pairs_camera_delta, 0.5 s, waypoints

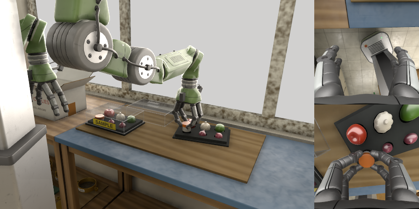R 116 74 987, -1 94 33, 79 22 -58, 15, tips 19 -15 145, 18 16 145, -18 16 145, -18 -16 145. L -373 8 860, 3 94 34, 84 16 -52, 126, tips 18 74 147, 18 -74 147, -18 -74 147, -18 74 147. Base. Camera 455, 2 -94 -33

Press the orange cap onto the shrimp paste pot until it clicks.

R: position x=+1 y=+12 z=+5 grip=-15 thumb thumb_x=-1 thumb_y=+13 thumb_z=-5 index index_x=+0 index_y=-20 index_z=-8 middle middle_x=+0 middle_y=-21 middle_z=-9 ring ring_x=+0 ring_y=+20 ring_z=-9 | L: position x=+0 y=+0 z=+0
